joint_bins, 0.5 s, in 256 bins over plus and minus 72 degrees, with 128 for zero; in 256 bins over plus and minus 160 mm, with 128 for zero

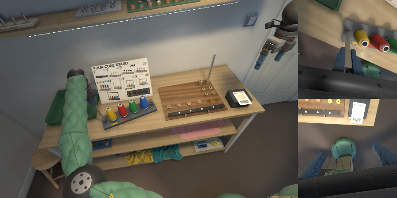R joints 148 49 -119 118 -51 90 -121, 580 -211 424, 0 0 -100, 0 -100 0, 110. L joints 108 51 -107 60 101 -93 5, 934 614 228, 0 0 -100, -4 -100 0, 12. Torso joints 574. Base. Camera 271 464 855, 64 -19 -75, -39 -91 -11

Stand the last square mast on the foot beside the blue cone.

128 128 128 128 128 128 128 255 128 128 128 128 128 128 128 69 128 128 128 128
